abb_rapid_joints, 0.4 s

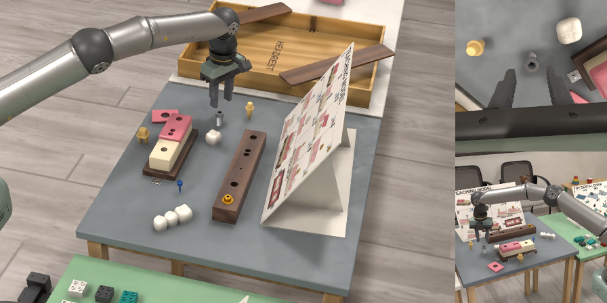R joints 60 60 34 49 -29 79 -94, 512 -506 865, -1 1 -100, -86 51 1, 39. Torso joints 415. Base. Camera -1073 -918 1979, 76 19 -62, 26 -97 3
MoveAbsJ [60.2,59.6,33.9,48.9,-29.2,78.6,-94.4], vmax, fine, tool0;
g_MoveTo 39.0;
Set_torso [414.9];
Set_base [0.0,0.0,0.0];

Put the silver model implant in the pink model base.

MoveAbsJ [60.1,59.9,33.7,48.7,-29.3,78.3,-94.6], vmax, fine, tool0;
